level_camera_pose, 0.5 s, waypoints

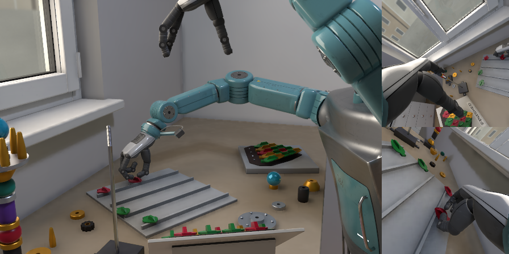R -171 443 1071, -7 100 -8, -79 -10 -61, 4, tips 17 32 107, 18 59 108, 7 43 74. L 11 49 761, 0 100 0, 100 0 6, 96, tips 15 12 123, 21 -106 124, 4 -106 125. Base. Camera 464, 0 26 97, 100 1 0
R457611518493600492421490439004t500500500i500500500m500500500 L503512440500600500600500506096t500500500i500500500m500500500 B500500500

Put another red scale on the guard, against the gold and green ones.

R458612517493599492421490439000t500506499i500491500m500499499
